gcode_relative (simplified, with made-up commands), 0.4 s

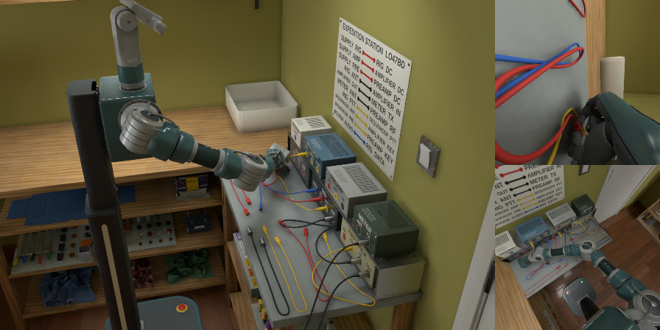R 604 217 2, 63 24 -74, -36 93 1, 2, tips 17 35 106, 19 59 108, 6 43 70, -10 40 62, -21 39 57. Base. Camera 72 -1411 1031, 19 84 -51, 97 -23 -1

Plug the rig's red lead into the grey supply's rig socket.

G91 G1 X1.8 Y5.1 Z19.7 A0.4 B0.8 C-6.6 S0.0
M100 (thumb) -1.5 -9.0 6.7
M100 (index) -2.1 7.2 7.5
M100 (middle) 0.1 0.1 -3.8
M100 (ring) 0.1 0.3 -2.8
M100 (little) -0.2 0.1 -2.7
